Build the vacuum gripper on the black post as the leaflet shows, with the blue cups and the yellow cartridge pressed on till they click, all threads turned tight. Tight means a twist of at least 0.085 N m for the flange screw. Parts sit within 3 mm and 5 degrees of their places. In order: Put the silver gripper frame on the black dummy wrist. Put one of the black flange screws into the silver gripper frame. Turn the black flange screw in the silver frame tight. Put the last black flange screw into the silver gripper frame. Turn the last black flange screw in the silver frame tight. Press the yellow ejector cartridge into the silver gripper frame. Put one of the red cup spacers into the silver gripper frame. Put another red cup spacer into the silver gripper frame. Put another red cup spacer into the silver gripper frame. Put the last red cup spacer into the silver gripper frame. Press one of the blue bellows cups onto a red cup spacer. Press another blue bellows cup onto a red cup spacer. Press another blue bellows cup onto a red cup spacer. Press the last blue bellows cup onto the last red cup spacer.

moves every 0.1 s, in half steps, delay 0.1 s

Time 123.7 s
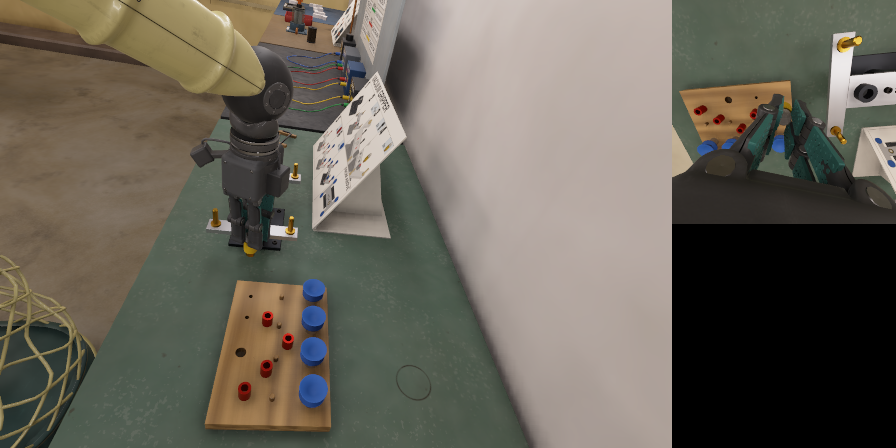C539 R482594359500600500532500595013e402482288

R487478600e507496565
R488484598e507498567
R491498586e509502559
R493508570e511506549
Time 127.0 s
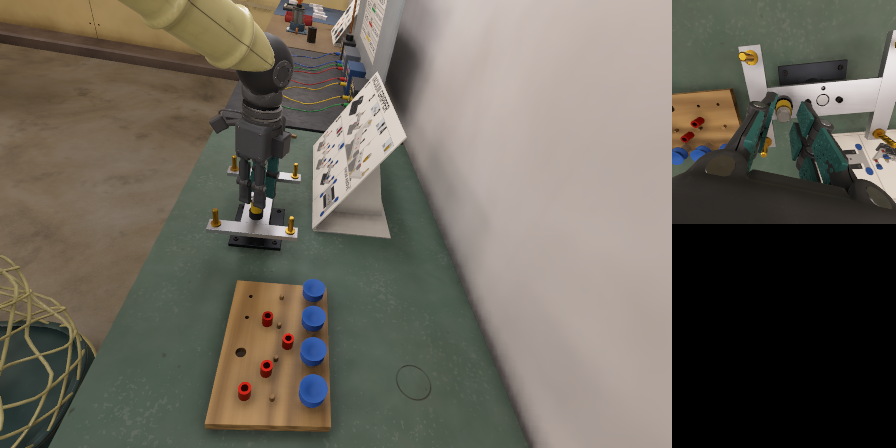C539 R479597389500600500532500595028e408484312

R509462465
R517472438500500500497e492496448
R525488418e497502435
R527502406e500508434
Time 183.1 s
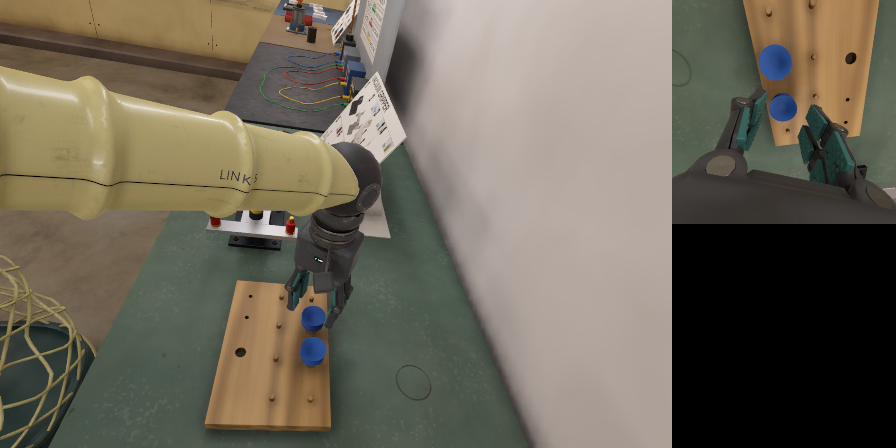C539 R512611339500600500407500537052e423517268

hold
hold
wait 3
R499498504
hold
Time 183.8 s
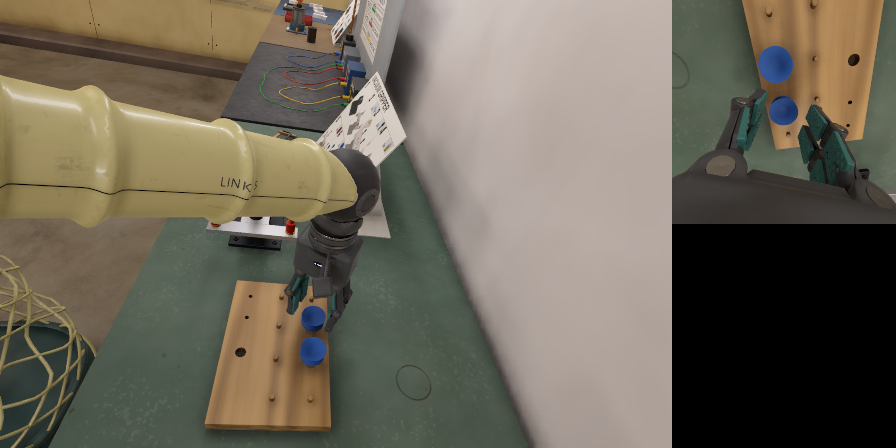C539 R512612338500600500407500537052e423518267

hold
R500500500
hold
R500508500
R500520500
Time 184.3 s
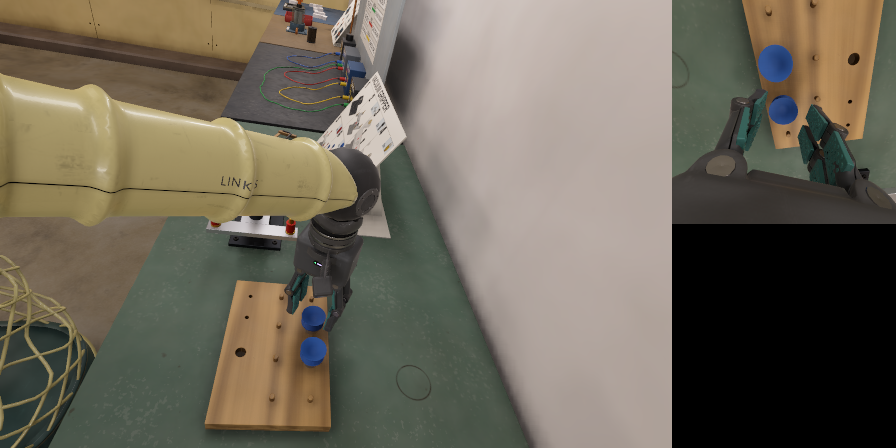C539 R512612339500600500407500537052e423518268

R500532500
R502538501
R500532500
R497522501
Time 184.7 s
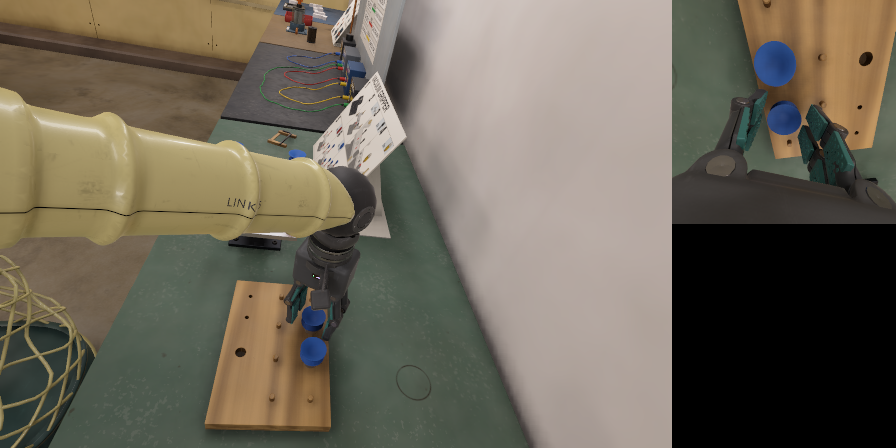C539 R512619339500600500407500537052e425520268

R497512501
hold
R500500500
R500498500500500500460
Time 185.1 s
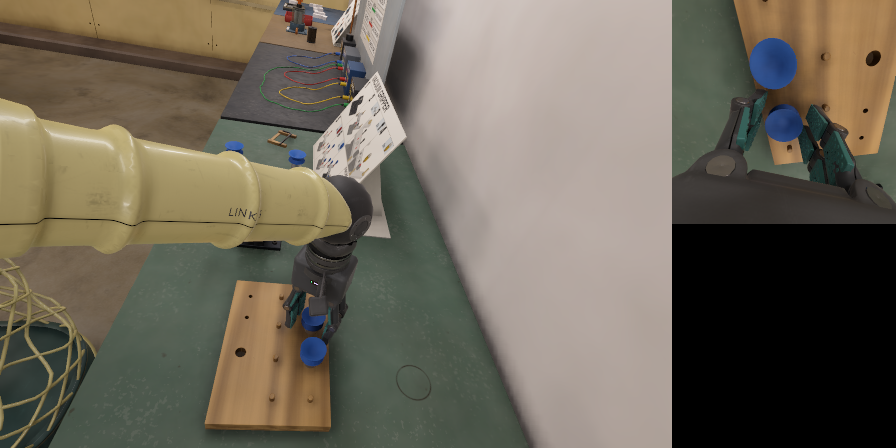C539 R512622339500600500407500537052e425521269

R500498500500500500460
R499500502500500500460
R499500502498500499464
hold
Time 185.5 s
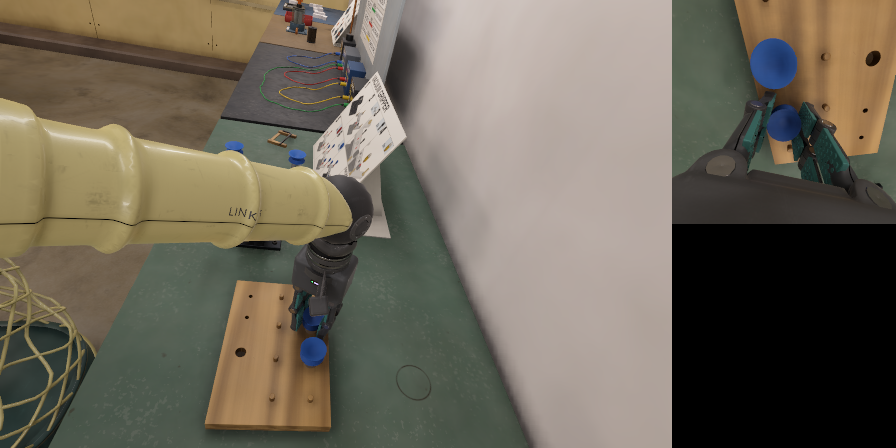C539 R512621339500600500407500537030e425521269

hold
hold
R500486500e498502493
R497470501
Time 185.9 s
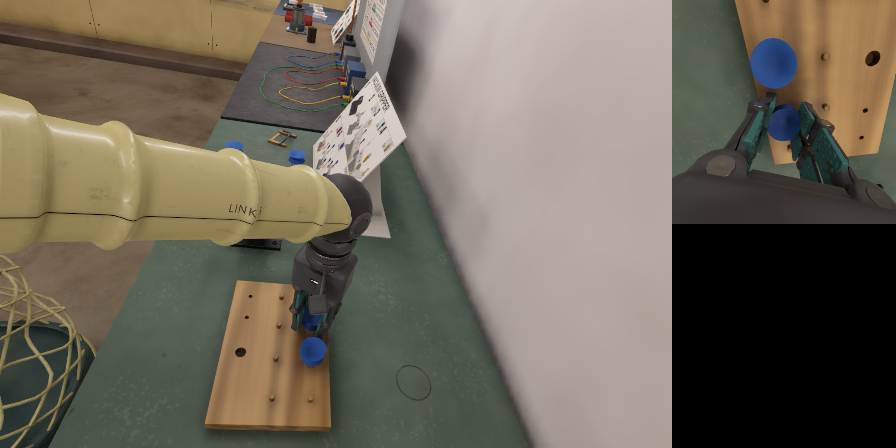C539 R512621339500600499407501537030e425520269

R485450511
R468436526
R452432542
R438438549e476458501
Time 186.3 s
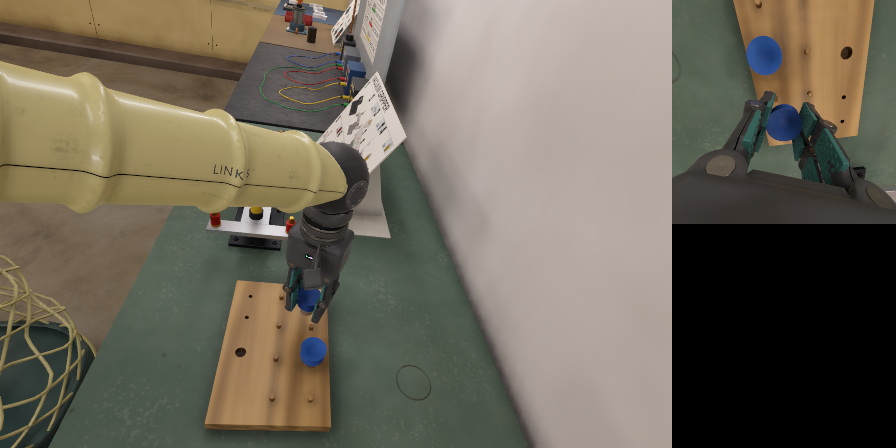C539 R508610342501600499407501537034e422516268

R432448553
R430452555501500503500
R429456556
R426458559
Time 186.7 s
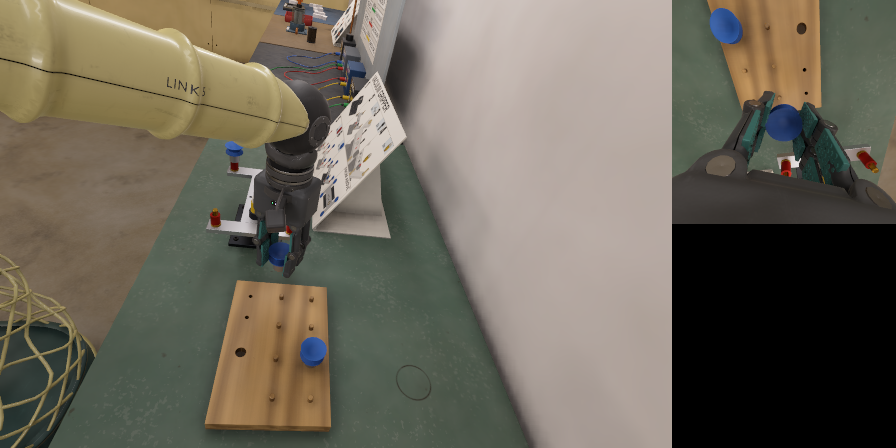C539 R493599354501600499407501537035e417506270

R423462561e479466516
R423466561e481470516
R423474561e481470521
R424478559e483468523
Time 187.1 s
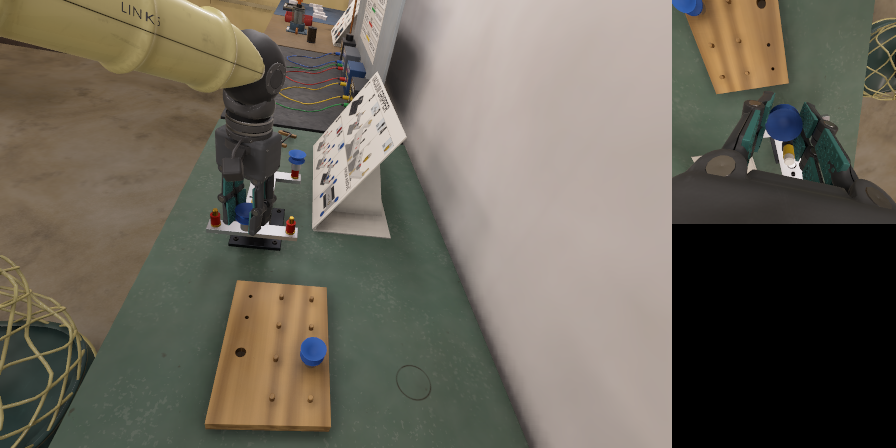C539 R477592366500600499407501537035e412498273

R432490553e489474524
R444502545e494484521
R463516529
R482518514
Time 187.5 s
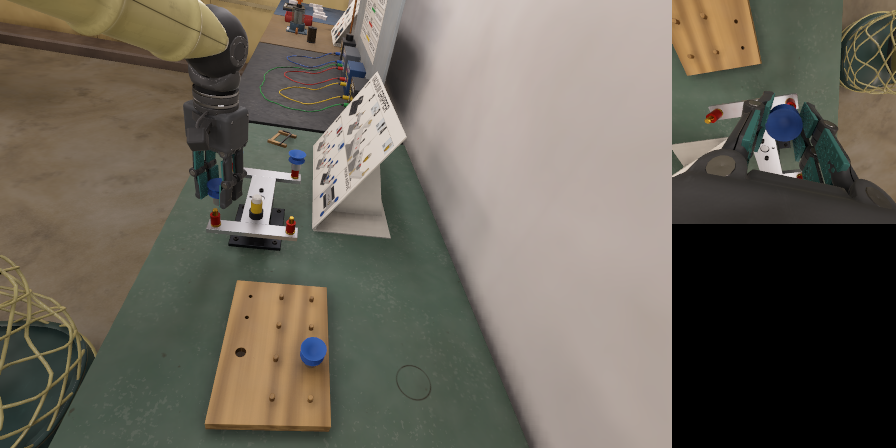C539 R463591377500600499407501537035e409492279

R494510504
R497504501
hold
hold
R500510500
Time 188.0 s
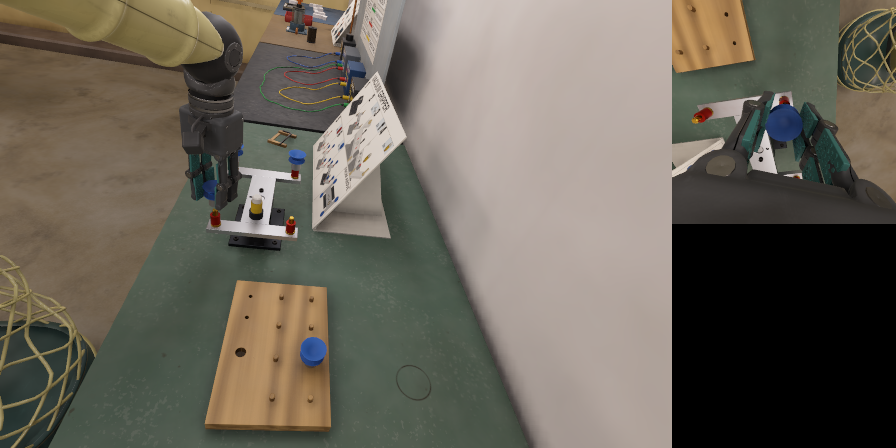C539 R462593378500600500407500537035e410492280

R498518499
R497522501
R499522502501498498500
R500524500
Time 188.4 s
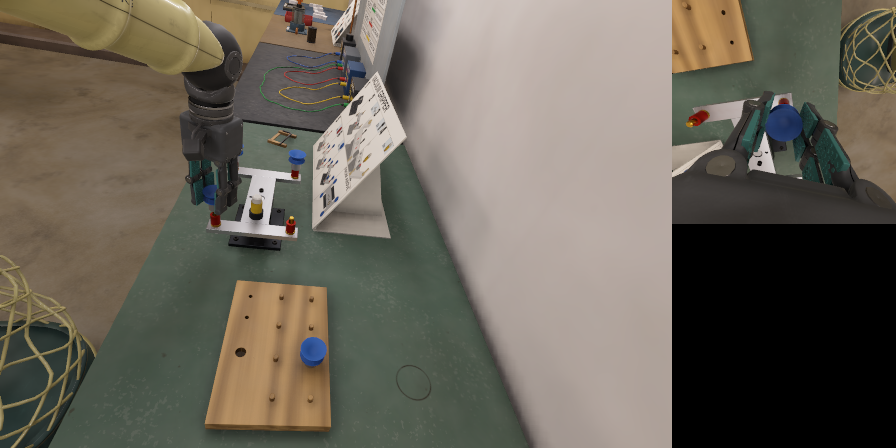C539 R462596378500600499407500537035e411493281

R500522500
R500520500
R500524500
hold
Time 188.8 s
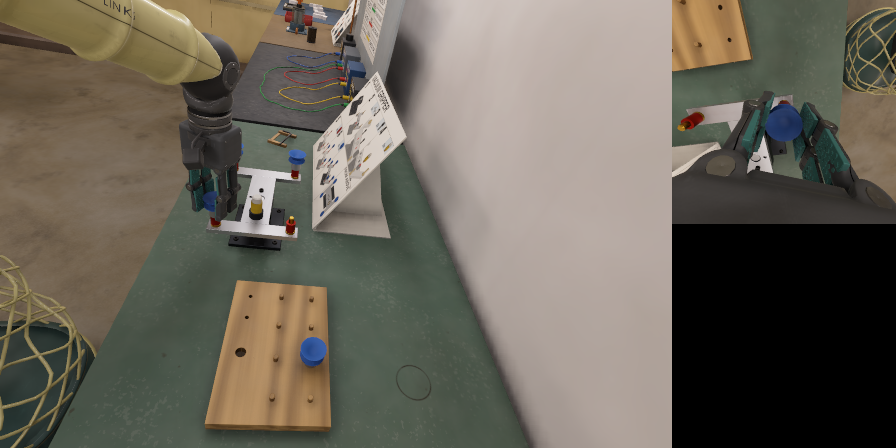C539 R462599378501600500407501537035e411493281

hold
R500516500
R500506500e504508495
R500498500e503506493
R500492500e501500496
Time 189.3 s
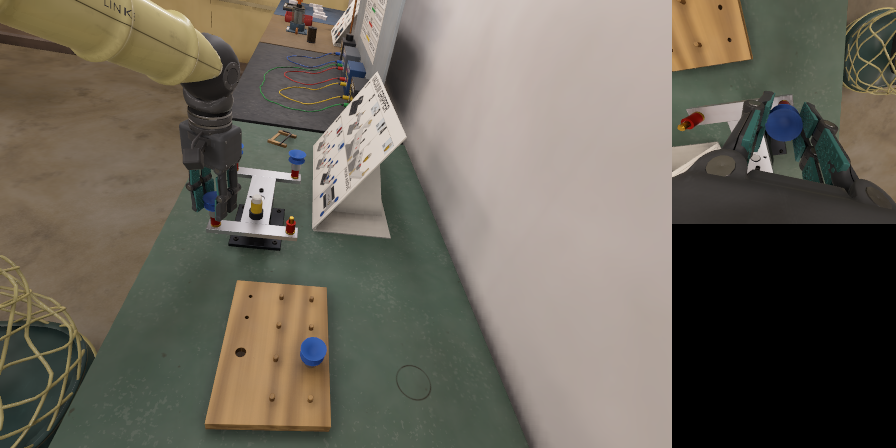C539 R462599378501600500407501537035e411494281

Re498496499
hold
hold
hold
R500492500499500502517
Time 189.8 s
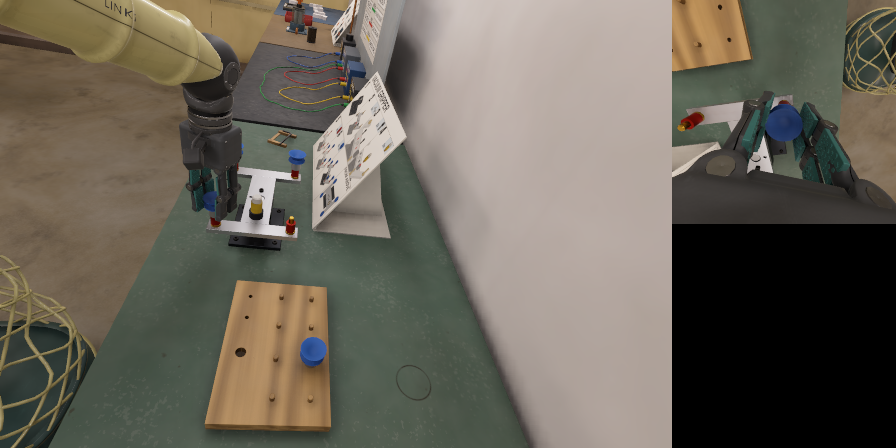C539 R462599378501600500407501537035e411494281

hold
hold
R500500500
R500492500
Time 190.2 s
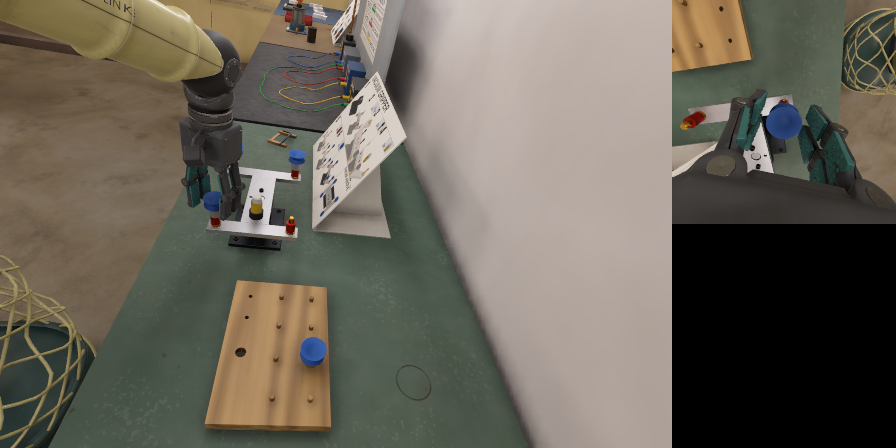C539 R462598378500600500407500537052e411494281

R500478500
R507460494500502500500
R517448483
R535454464500504500500
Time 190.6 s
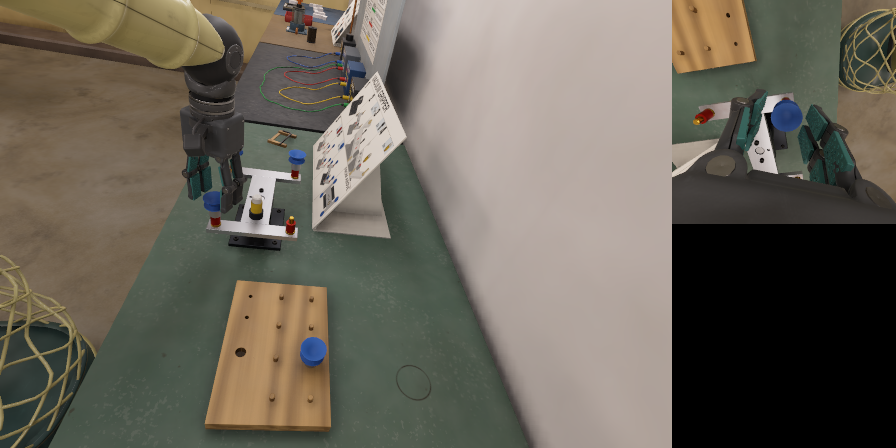C539 R463592377500600500407500537052e410492280

R554472443e496514460
R565492431500504500500e506526455
R571510426500504500500
R570520428500504500500
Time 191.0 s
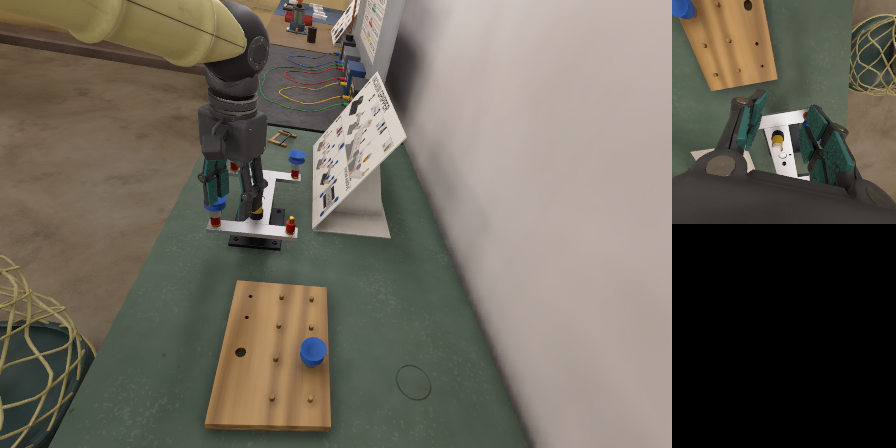C539 R475587364500600500408500540052e408494272

R567526431
R568530429498502499500e514534473
R567536431498504499500e516538474
R565540431e517538479
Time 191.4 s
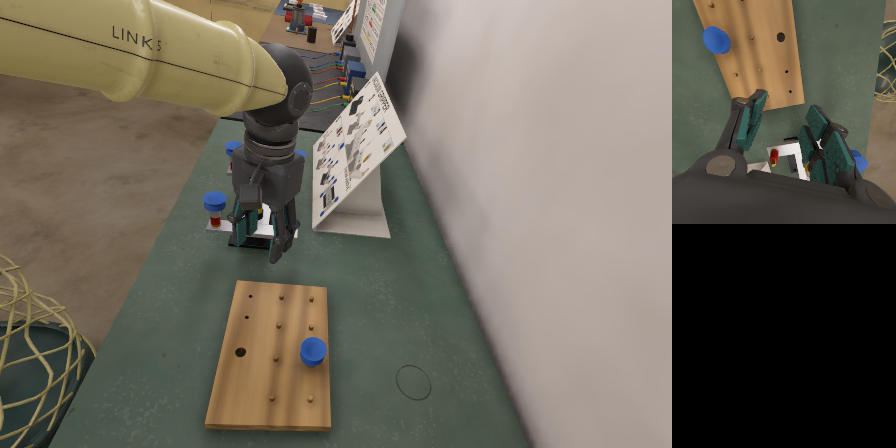C539 R490593349499600500409499542052e411501266

R564542433499504497500e516536480
R562544434e517538483
R561546436e520538486
R556548442500504500500e519538490
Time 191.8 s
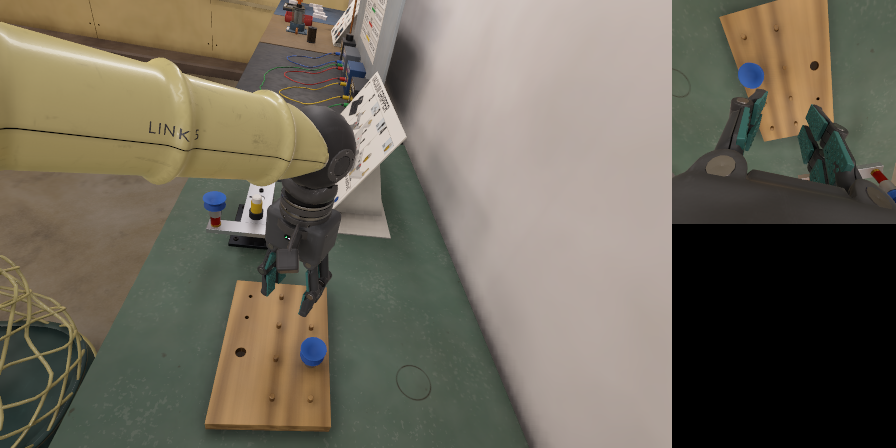C539 R502600336500600500410500544052e415510261

R546546451e517534494
R533538465499502497500e514526497
R520528482499502497500e510516497
R508518495
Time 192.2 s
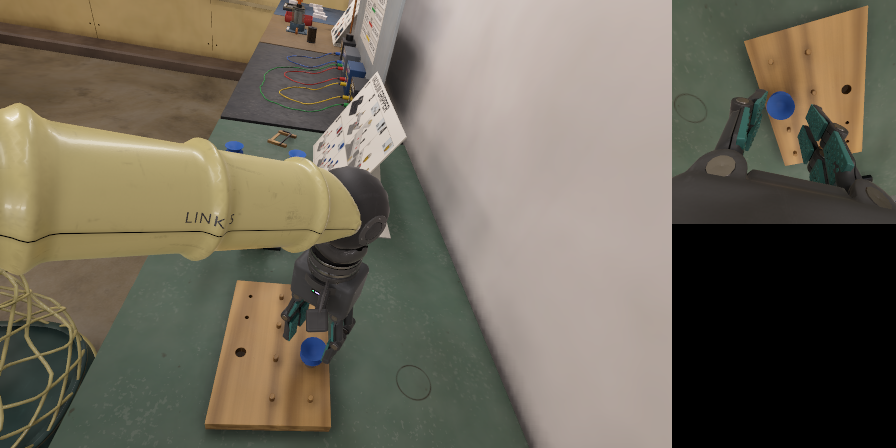C539 R513611324500600500411500546052e419517259

R503508499
hold
hold
hold
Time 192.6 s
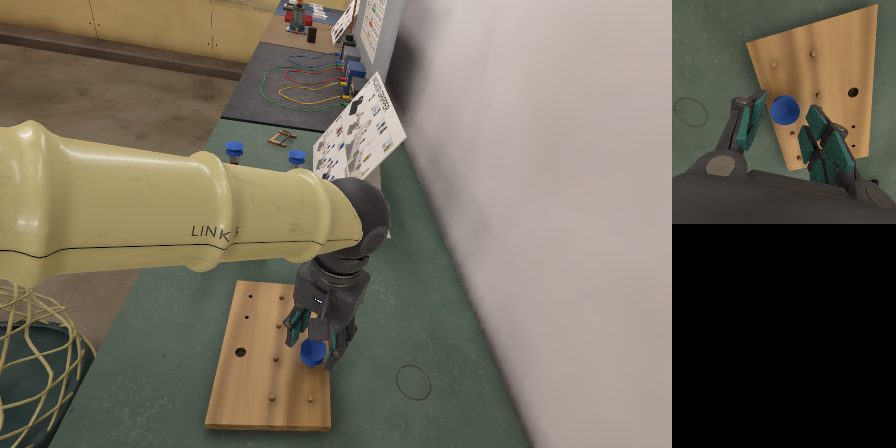C539 R513613324500600500411500546052e420518259

R497512501500502500500
R496526500
R498534499
R500532500
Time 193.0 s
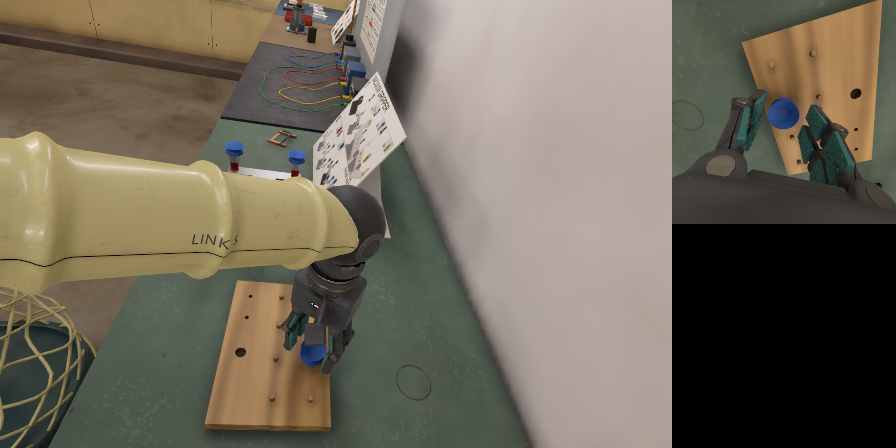C539 R513616324500600500412500547052e420519259

R497524501
R497516501
hold
hold
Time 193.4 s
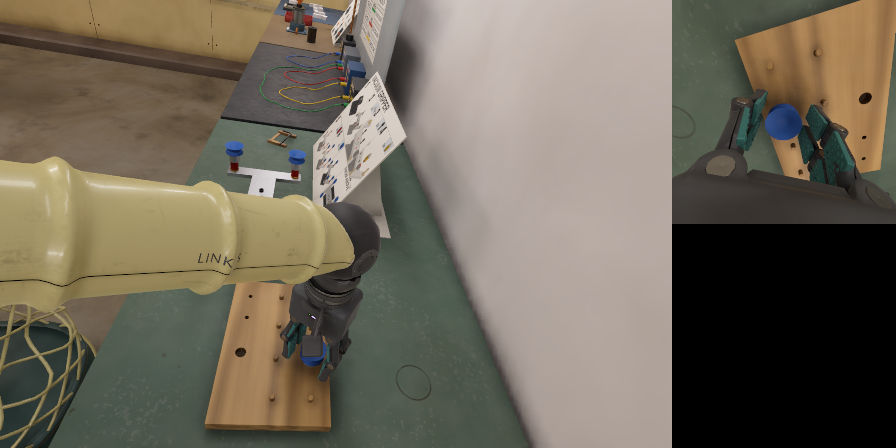C539 R513621324500600500412500547052e421521260

R499498502498500499460
R499498502498500499460
R499500502500500500460
R500500500500500500490
